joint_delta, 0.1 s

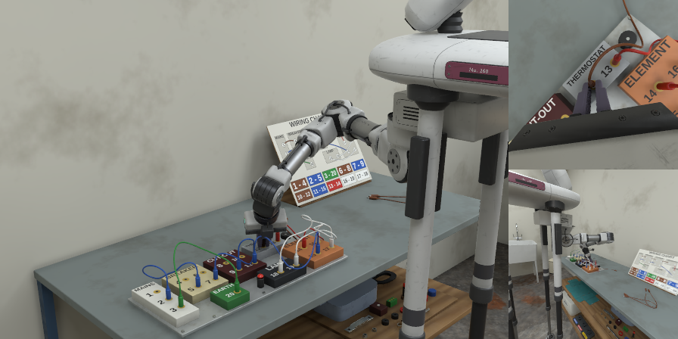R joints 26 96 -111 130 62 -94 142, 624 137 54, 42 -30 -86, -58 -82 1, 10. Torso joints 666. Base. Camera -550 1242 772, 70 -64 -30, -68 -73 -2

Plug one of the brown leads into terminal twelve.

R500499500502499499502516 B500500500
